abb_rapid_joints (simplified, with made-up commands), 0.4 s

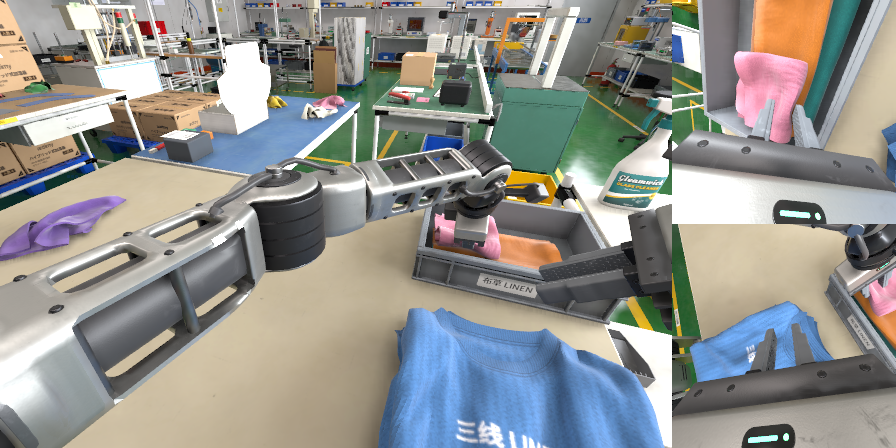R joints 72 58 -59 117 -76 64 -23, 423 -106 212, 18 70 -69, 97 -23 3, 22. L joints 84 -6 -85 39 -115 62 -42, 663 -47 92, 50 -13 -86, -87 -1 -50, 27. Torso joints 357. Base. Head 20 34. Camera 123 30 448, 77 28 -57, 34 -94 0
T_ROB_R: MoveAbsJ [72.3,58.5,-59.2,117.2,-76.1,64.2,-22.5], v10, fine, tool0;
T_ROB_R: g_MoveTo 22.4;
T_ROB_L: MoveAbsJ [84.0,-6.5,-85.4,38.5,-114.8,62.4,-42.4], v10, fine, tool0;
T_ROB_L: g_MoveTo 26.7;
Set_torso [356.9];
Set_base [0.0,0.0,0.0];
Set_head [20.1,34.4];

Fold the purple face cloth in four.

T_ROB_L: MoveAbsJ [88.0,-0.5,-84.6,51.6,-114.0,68.9,-36.5], v150, fine, tool0;
Set_base [0.1,0.1,0.0];
